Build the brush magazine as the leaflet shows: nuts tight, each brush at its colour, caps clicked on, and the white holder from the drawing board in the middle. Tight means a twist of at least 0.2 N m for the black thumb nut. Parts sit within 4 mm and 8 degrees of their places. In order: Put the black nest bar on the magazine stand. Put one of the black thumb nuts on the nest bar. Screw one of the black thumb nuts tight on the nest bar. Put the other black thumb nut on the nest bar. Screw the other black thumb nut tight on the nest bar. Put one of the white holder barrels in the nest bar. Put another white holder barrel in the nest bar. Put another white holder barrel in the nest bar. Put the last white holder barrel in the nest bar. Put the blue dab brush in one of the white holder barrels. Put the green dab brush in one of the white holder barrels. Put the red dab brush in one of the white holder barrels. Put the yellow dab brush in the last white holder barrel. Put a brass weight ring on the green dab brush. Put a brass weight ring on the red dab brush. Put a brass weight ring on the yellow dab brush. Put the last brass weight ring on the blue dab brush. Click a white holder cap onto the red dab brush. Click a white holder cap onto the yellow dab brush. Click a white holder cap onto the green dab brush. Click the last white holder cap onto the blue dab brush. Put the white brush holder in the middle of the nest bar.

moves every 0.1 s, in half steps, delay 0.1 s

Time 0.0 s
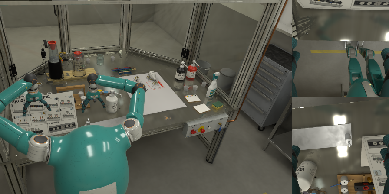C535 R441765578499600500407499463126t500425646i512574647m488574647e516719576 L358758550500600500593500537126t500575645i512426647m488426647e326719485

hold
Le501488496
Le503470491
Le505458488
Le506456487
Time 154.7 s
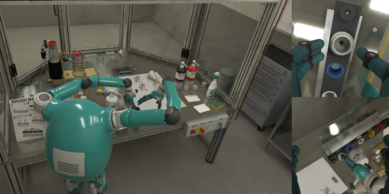C535 R535746572460591510408461492126t500425646i512574647m488574647e559698491 L503791627517598513557501418052t500535645i512466646m488466646e418730607

L406498494501504510500
L398504497502504512500
L396506502499502511500
L396508510499502509500
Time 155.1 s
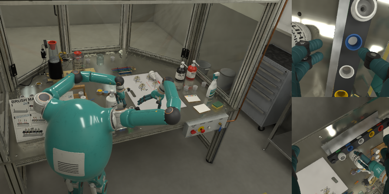C535 R535746572460591510408461492126t500425646i512574647m488574647e559698491 L482790626510599514555506417055t500537645i512465646m488465646e399728615

L397508518497502505500
L397508525497502503500
L398508528497502503500
L398508528497502503500
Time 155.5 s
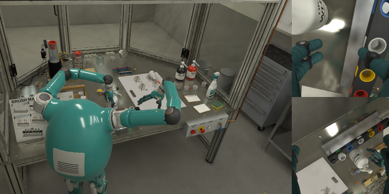C535 R535746572460591510408461492126t500425646i512574647m488574647e559698491 L459792630507599513553507416055t500537645i512465646m488465646e378728619

L400506528497500503500
L400506528497500503500
L400506528497502503500
L400508528497502503500
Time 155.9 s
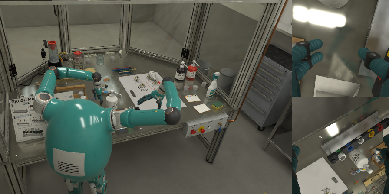C535 R535746572460591510408461492126t500425646i512574647m488574647e559698491 L437793636506599511553506415055t500537645i512465646m488465646e358728617

L400506528496500501500
L398506528496500501500
L398506528497502503500
L400506530
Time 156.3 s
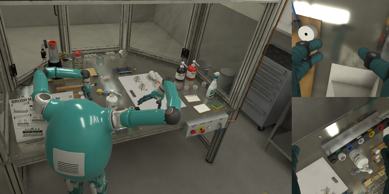C535 R535746572460591510408461492126t500425646i512574647m488574647e559698491 L415794642505600508552505415055t500537645i512465646m488465646e340728611

L400506530
L400506528496500501500
L400506528497502503500
L400508528497502503500
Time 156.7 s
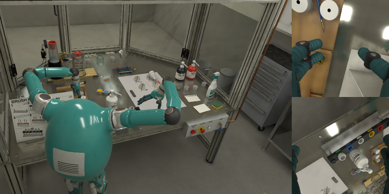C535 R535746572460591510408461492126t500425646i512574647m488574647e559698491 L392796648504600506551503414055t500537645i512465646m488465646e327728603

L400508528
L400506530498500501500e465490469
L400506530498502501500
L398506530499502503500
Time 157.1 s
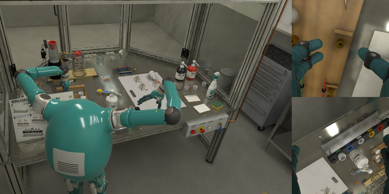C535 R535746572460591510408461492126t500425646i512574647m488574647e559698491 L370797655503600504550502414055t500537645i512465646m488465646e319726596

L398506528499500503500
L400506528497500503500
L400506528
L400508530499502503500
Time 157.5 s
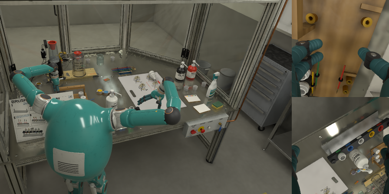C535 R535746572460591510408461492126t500425646i512574647m488574647e559698491 L348798661501600502549501413055t500537645i512465646m488465646e315727593

L400508528
L402506527498502501500
L412506526
L428506523499500503500
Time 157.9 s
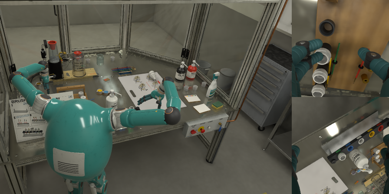C535 R535746572460591510408461492126t500425646i512574647m488574647e559698491 L326800667501600500548500412055t500537645i512465646m488465646e316730594

L448502514
L469502508
L485500505
hold
